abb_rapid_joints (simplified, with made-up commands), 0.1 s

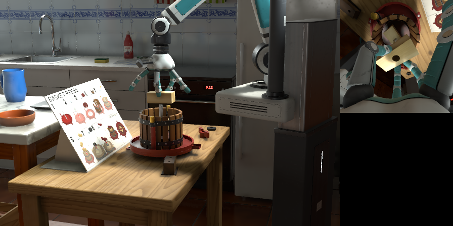R joints -37 4 124 0 51 106, 390 246 239, 1 0 -100, 36 -93 0, 40, tips 0 -29 146, 110 -35 130, 12 25 147, -13 24 145, -116 -38 125. Torso joints 678. Base. Camera -782 1650 578, 61 -76 -23, -78 -62 -2
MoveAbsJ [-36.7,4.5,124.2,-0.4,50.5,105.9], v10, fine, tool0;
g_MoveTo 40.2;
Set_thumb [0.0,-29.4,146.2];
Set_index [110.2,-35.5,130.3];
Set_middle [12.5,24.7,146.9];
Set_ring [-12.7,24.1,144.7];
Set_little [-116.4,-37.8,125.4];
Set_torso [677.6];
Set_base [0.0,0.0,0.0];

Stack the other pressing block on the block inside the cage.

MoveAbsJ [-36.9,4.1,125.8,-0.6,47.4,105.8], v80, fine, tool0;
g_MoveTo 24.7;
Set_thumb [0.0,-2.7,131.4];
Set_index [111.7,-35.9,128.8];
Set_middle [8.6,10.8,141.5];
Set_ring [-6.5,5.4,135.3];
Set_little [-116.8,-37.9,125.2];
